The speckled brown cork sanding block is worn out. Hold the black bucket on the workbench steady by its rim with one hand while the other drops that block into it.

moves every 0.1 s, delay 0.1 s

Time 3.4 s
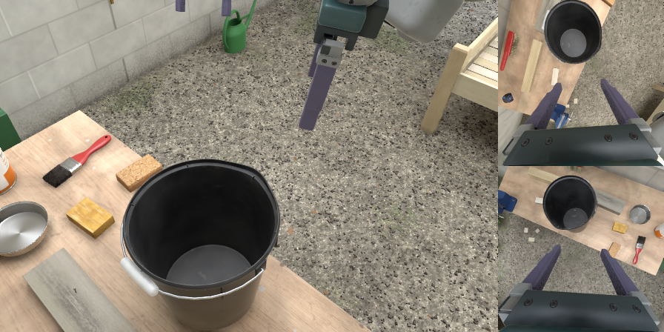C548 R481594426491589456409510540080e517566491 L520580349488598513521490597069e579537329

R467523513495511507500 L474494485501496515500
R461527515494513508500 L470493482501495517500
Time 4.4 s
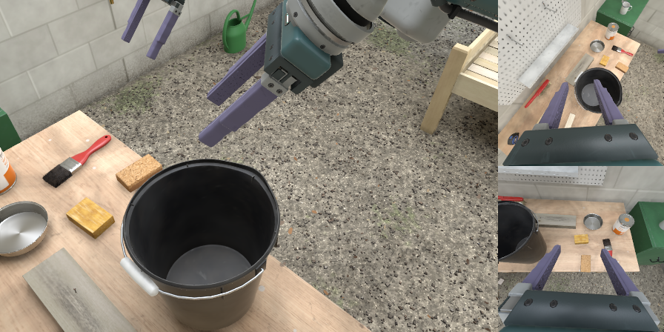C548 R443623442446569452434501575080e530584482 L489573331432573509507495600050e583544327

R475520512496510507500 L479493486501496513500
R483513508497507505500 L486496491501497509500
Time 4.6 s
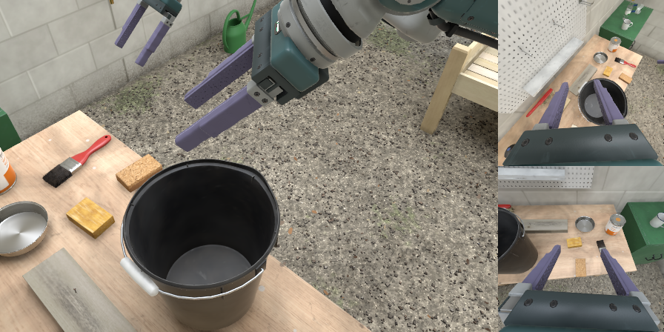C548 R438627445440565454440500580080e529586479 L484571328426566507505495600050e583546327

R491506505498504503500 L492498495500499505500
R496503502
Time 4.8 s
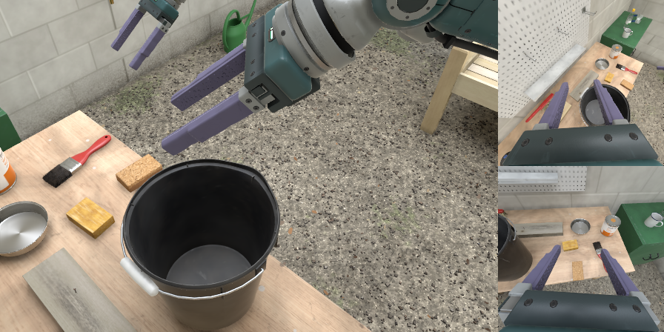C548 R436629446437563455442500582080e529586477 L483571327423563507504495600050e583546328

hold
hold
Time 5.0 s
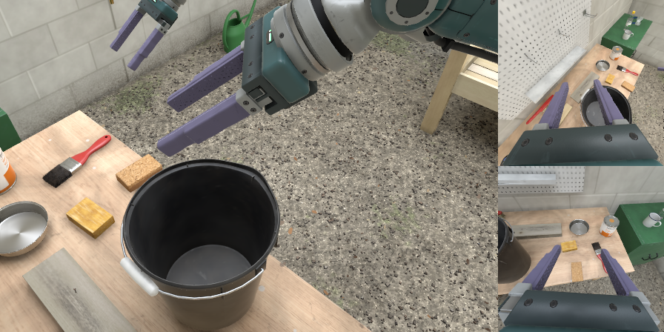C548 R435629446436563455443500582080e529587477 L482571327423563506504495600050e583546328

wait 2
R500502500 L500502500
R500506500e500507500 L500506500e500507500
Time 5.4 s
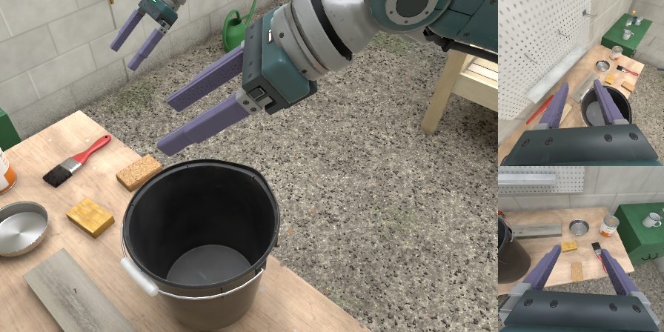C548 R435629446436563455443500582080e529587477 L482571327423563506504495600050e583547328

R500511500e500513500 L500512500e500513500
R500516500e500518501 L500517501e500518500
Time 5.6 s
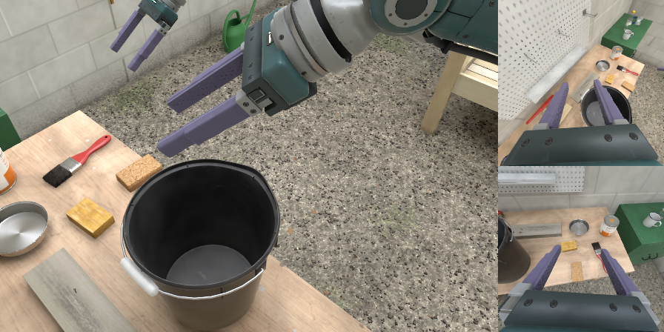C548 R435631446436563455443500582080e529589477 L482572327423563506504495600050e583549328

R500520500e500520501 L500519500e500520500
R500525500e500523500 L500524500e501524500
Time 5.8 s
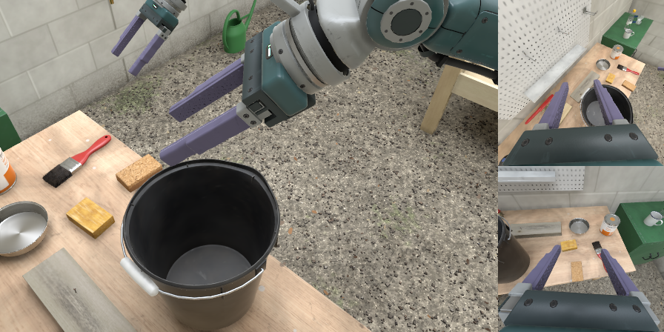C548 R435634446436563455443500582080e529593477 L482576327423563506504495600050e583553328

R500528500e500524499 L500528500e501526500
R500528500e500524498 L500529500e501527500
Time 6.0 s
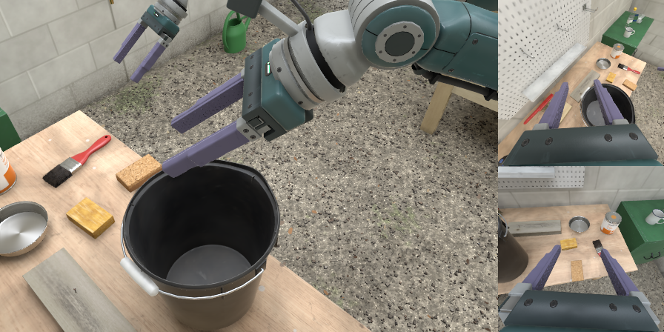C548 R435640446436563455443500582080e529598477 L482581327423563506504495600050e583558328

R500525500e500523499 L500525500e501524500
R500523500e500523500 L500522500e500523500
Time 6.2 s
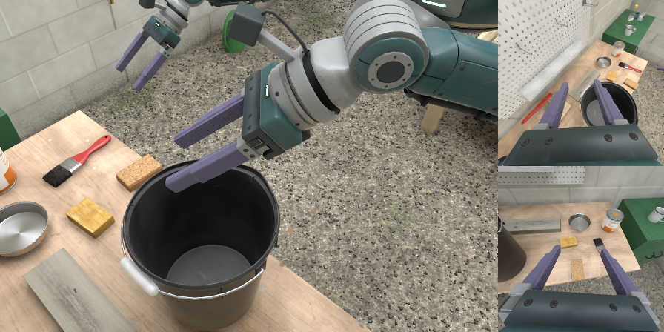C548 R435645446436563455443500582080e529603477 L482587327423563506504495600050e583563328

R500524500e500523500 L500523500e500523500
R500522501e500522500 L500522500e500523500
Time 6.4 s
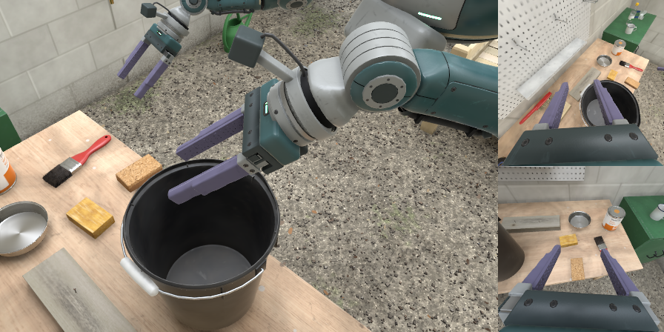C548 R435650446436563455443500582080e529607477 L482591327423563506504495600050e583568328

R500521501e500522500 L500521500e500521500
R500521500e500522500 L500522500e500522500
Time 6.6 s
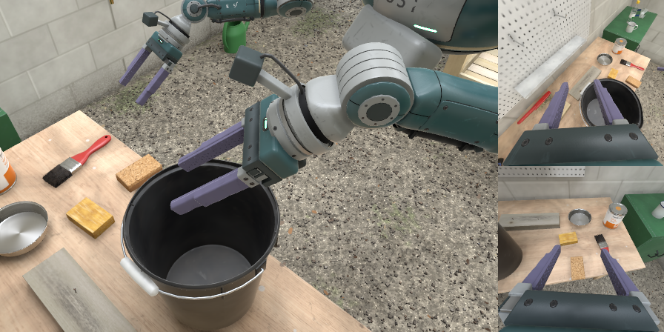C548 R435654446436563455443500582080e529612477 L482596327423563506504495600050e583572328

R500522500e500522500 L500522500e500522500
R500521500e500521500 L500521500e500521500
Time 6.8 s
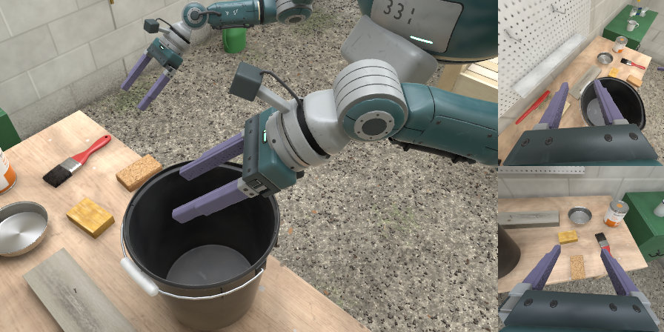C548 R435659446436563455443500582080e529616477 L483601327423563506504495600050e583577328

R500520500e500521500 L500520500e500520500
R500521500e500521500 L500521500e500521500
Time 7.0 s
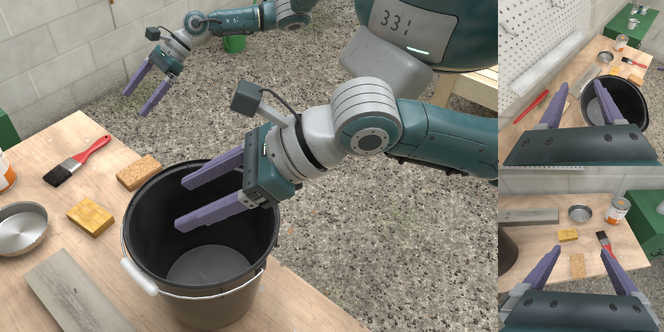C548 R435663446436563455443500582080e529620477 L482605327423563506504495600050e583581328

R500522500e500522500 L500522500e500522500
R500522500e500522500 L500522500e500522500
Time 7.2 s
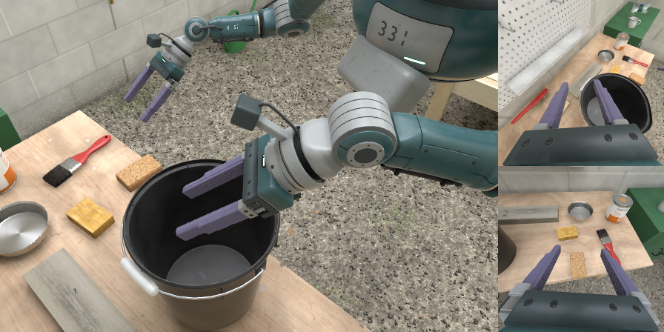C548 R435667446436563455443500582080e529625477 L482609327423563506504495600050e583585328

R500523500e500522500 L500523500e500522500
R500521500e500521500 L500521500e500521500
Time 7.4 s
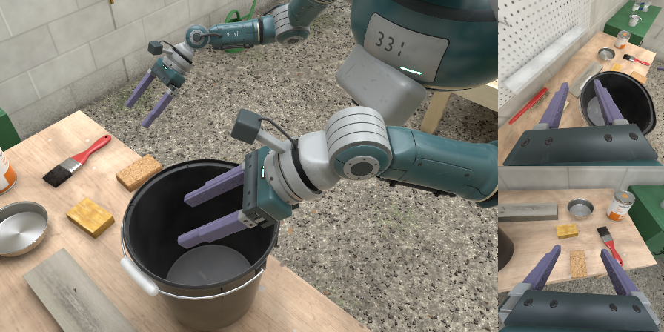C548 R435672446436563455443500582080e529629477 L482613327423563506504495600050e583590328

R500520500e500521501 L500520500e500521500
R500520500e500522501 L500520500e500521500
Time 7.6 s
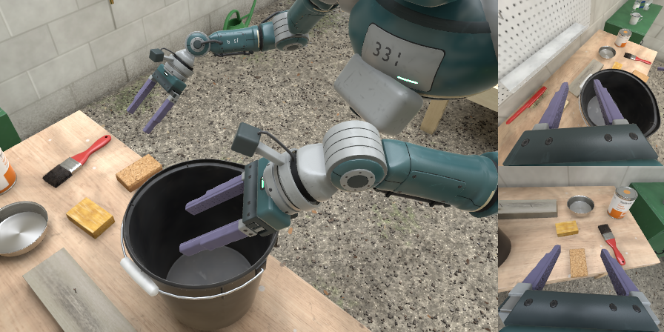C548 R435676446436563455443500582080e529633477 L482618327423563506504495600050e583594328

R500523500e500523500 L500523500e500523500
R500523500e500523500 L500523500e500523500
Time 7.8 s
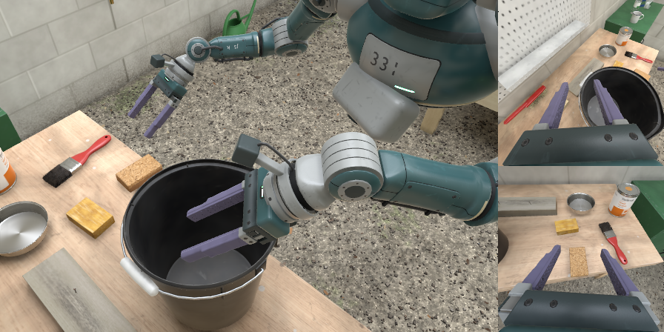C548 R435680446436563455443500582080e529638477 L482622327423563506504495600050e583598328

R500524500e500523500 L500524500e500524500
R500523500e500523500 L500522500e500523500
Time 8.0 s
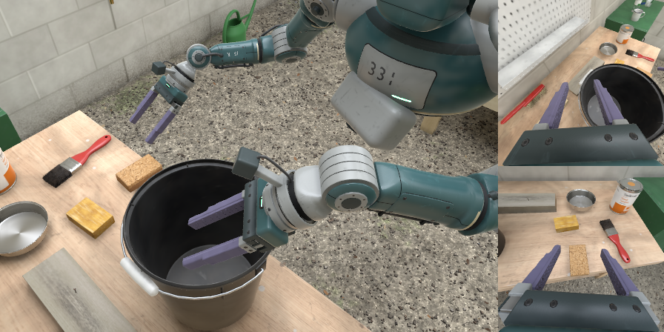C548 R435685446436563455443500582080e529642477 L482627327423563506504495600050e583603328

R500523500e500523500 L500523500e500523500
R500523500e500523500 L500523500e500523500
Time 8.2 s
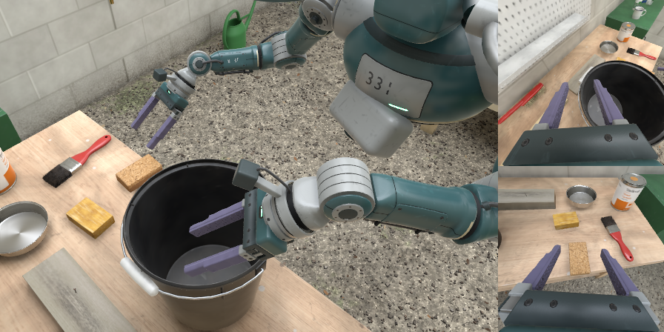C548 R435690446436563455443500582080e529647477 L482631327423563506504495600050e583608328

R500521500e500522500 L500521500e500522500
R500518500e500521501 L500518500e500519500
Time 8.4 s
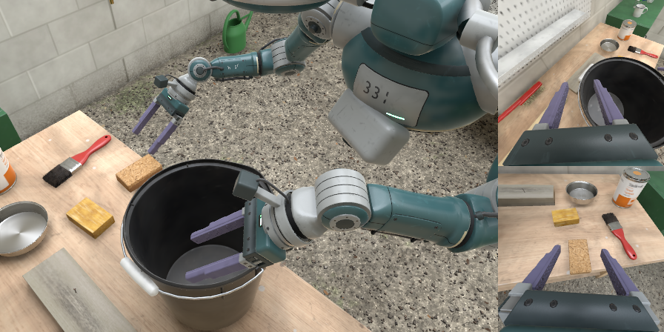C548 R435694446436563455443500582080e529652477 L482636327423563506504495600050e583612328

R500513500e500518502 L500513500e500516500
R500508500e500511501 L500508500
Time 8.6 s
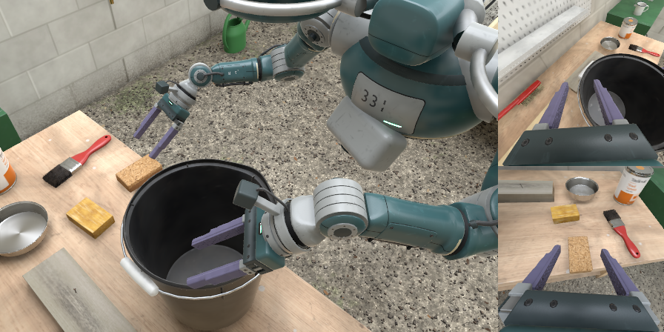C548 R435698446436563455443500582080e529656477 L482639327423563506504495600050e583616328

hold
hold
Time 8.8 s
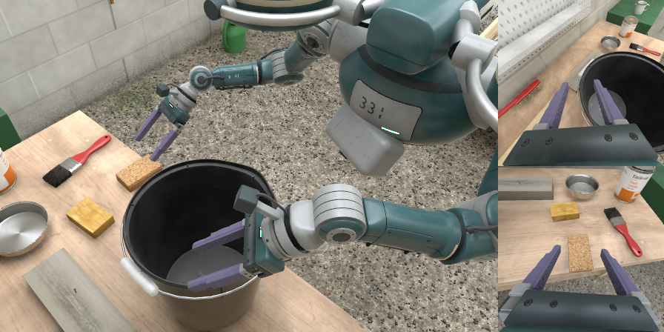C548 R435699446436563455443500582080e529657477 L483640327423563506504495600050e582617328

R500501500
hold
hold
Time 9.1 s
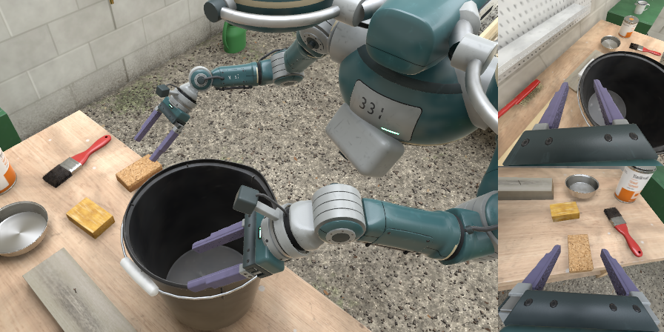C548 R435699446436563455443500582080e529656477 L482640327423563506504495600050e582617328

R500501500 L500502500
R498506499 L498506500
R495513498 L497511500
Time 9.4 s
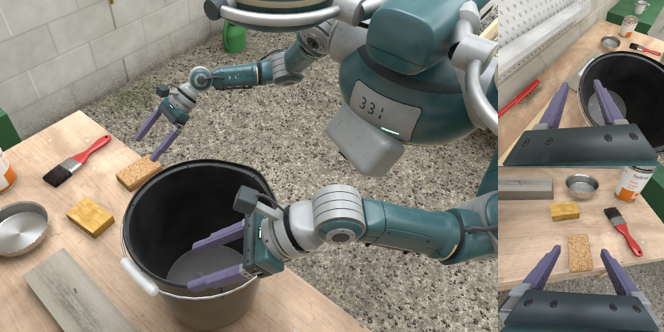C548 R435699446436563455443500582080e529657477 L482641327423563506504495600050e582617328

R491521495 L495517501
R489526493 L494522501
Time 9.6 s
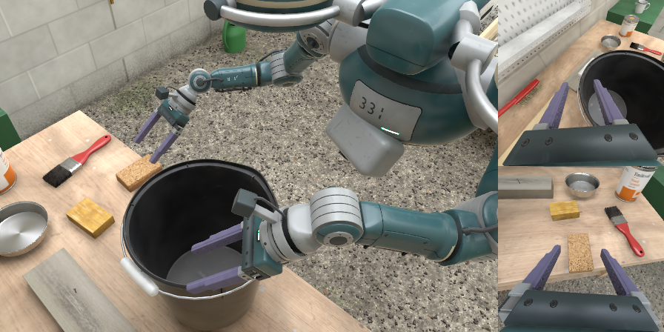C548 R434702445436563455443500582080e526657475 L482643327423563506504495600050e582618329

R488526491 L495524500
R489525491 L496522500
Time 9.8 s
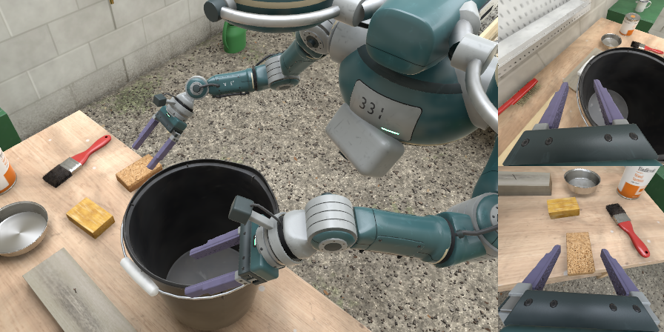C548 R432708444436563455443500582080e523658472 L480648327423563507504495600050e581621330

R491520492 L497518500
R493516493 L498515500
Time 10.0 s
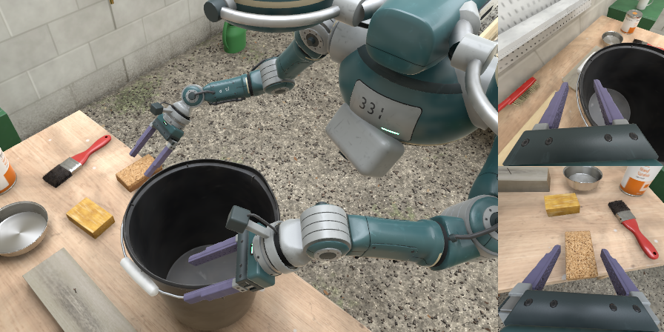C548 R429712442436563455443500582080e520658469 L480652327423563507504495600050e581622330

R495511496 L499511500
R497507497 L500506500
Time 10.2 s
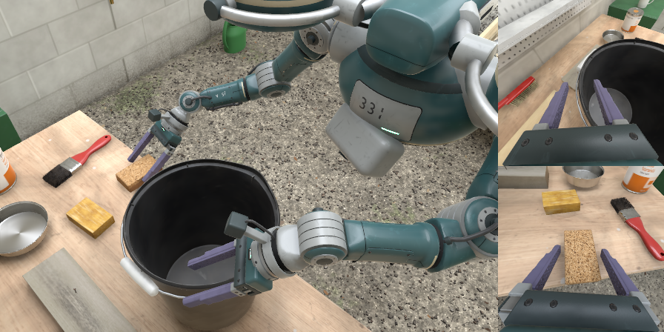C548 R428715440436563455443500582080e518658467 L479655327423563506504495600050e580623331

L500503500
R499501499
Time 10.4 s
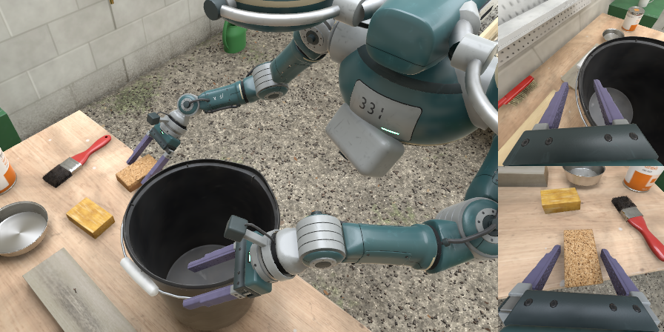C548 R428716440436563455443500582080e518658466 L479656327423563506504495600050e581624331

hold
R500500500500501500460 L500500500500499500460
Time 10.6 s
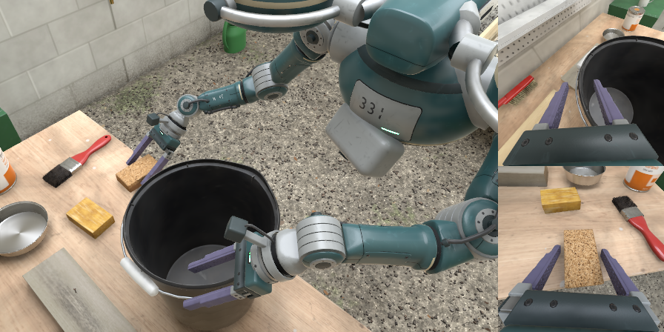C548 R428717440436563455443500582080e517658466 L479656327423563506504495600050e580624331

R500500500500501500460 L500500500500499500460
R500500500500500500460 L500500500500500500460
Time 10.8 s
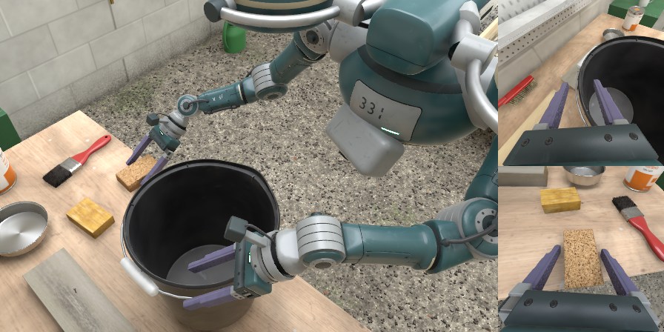C548 R427716440436563456443500582080e518659466 L479656327423563506503495600050e581624331

R500500500
L500499500500500500460
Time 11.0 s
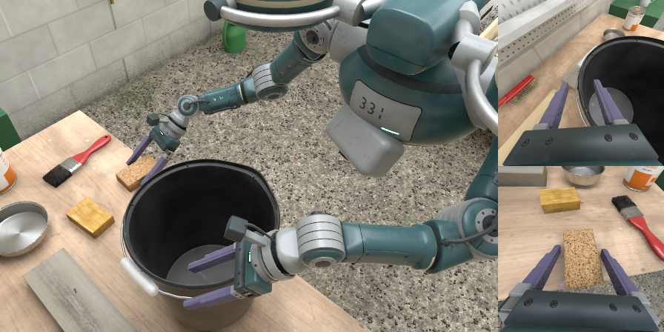C548 R427716440436563456443500582075e518659466 L479656327423563506504495600042e581624331

R500500501500500500460 L500500500500500500462
R500500500500500500460
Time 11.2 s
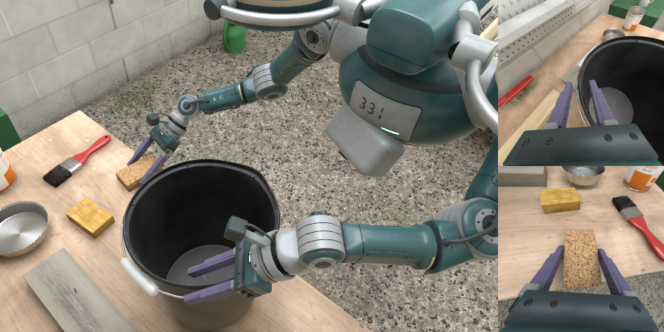C548 R427716440436563456443500582062e518659466 L479656327423563506504495600024e581624331

R500500500500500500490
R500500500500500500490
